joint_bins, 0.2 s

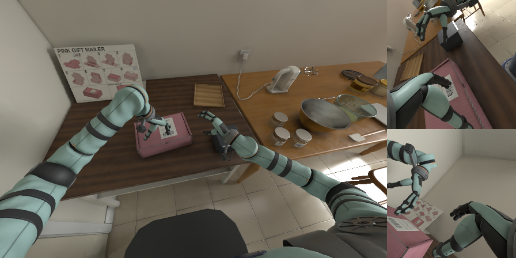R joints 17 52 -34 118 -62 -14 125, 498 -136 149, 62 58 -53, 52 21 83, 70, tips 13 -2 105, 18 81 106, 4 80 106. L joints 59 28 -37 97 98 -118 33, 488 62 126, -13 30 -94, -39 86 33, 81, tips 13 11 103, 18 -89 104, 6 -89 106. Torso joints 215. Base. Head -11 43. Camera 157 -17 579, 59 -14 -79, -19 -98 3

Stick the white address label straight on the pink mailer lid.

128 128 128 128 127 128 128 219 128 128 128 128 128 128 128 128 128 131 138 131 137 139 125 136 255 128 128 128 128 128 128 127 128 128 128 128 128 128 128 128
